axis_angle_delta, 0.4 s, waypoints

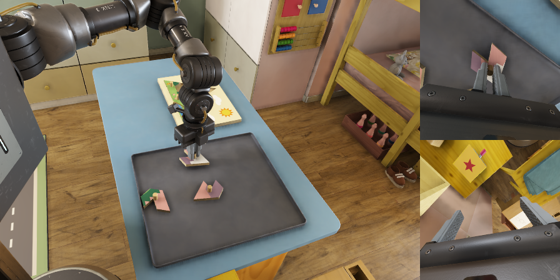R 416 -457 382, 0 0 -100, 0 100 0, 110. L 428 392 43, 1 0 -100, 74 68 0, 12. Base. Camera 493 -246 731, -2 72 -70, 99 9 6

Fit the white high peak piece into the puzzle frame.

right position: 0.0 0.0 0.0; rotation: -0.12 -0.98 -0.15 0.1
left position: 0.0 2.9 4.5; rotation: -0.06 0.11 0.99 3.3; gripper: 0.0
base: 0.0 0.0 0.0
